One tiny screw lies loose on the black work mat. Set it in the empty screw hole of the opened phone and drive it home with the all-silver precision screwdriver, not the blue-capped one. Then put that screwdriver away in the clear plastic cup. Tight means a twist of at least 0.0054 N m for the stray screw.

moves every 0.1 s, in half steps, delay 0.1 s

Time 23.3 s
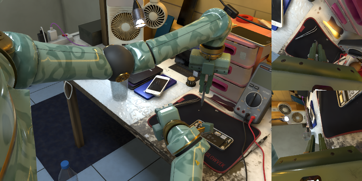C535 R517631402480535592529591472013e510608282 L553625423500600500595500470008e487585398

hold
hold
hold
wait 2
L496496498
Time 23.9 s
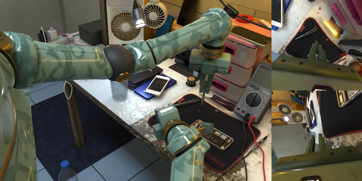C535 R517631402480535592529591472013e510608282 L553625423500600500595500470008e487585398

L492494495
L492496495
L493498497
hold
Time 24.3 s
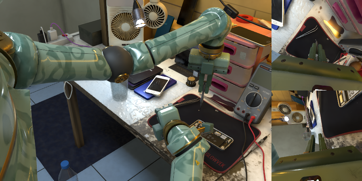C535 R517631402480535592529591472013e510608282 L552625423500600500595500470008e486586398

hold
hold
L496500498
L493500497
L493498497
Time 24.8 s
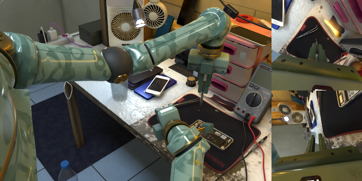C535 R517631402480535592529591472013e510608282 L552625422500600500595500470008e486587398

L492498495
L492498495
L492496495
L492494495
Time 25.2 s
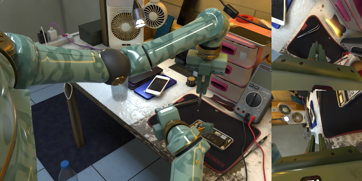C535 R517631402480535592529591472013e510608282 L550625421500600500595500470008e484588399

L492494495
hold
hold
hold
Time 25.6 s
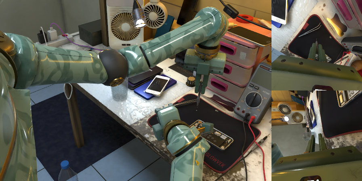C535 R517631402480535592529591472013e510608282 L549624421500600500595500470008e483589399

hold
L498498497
L496498493
L491498489
L485498483e481510512
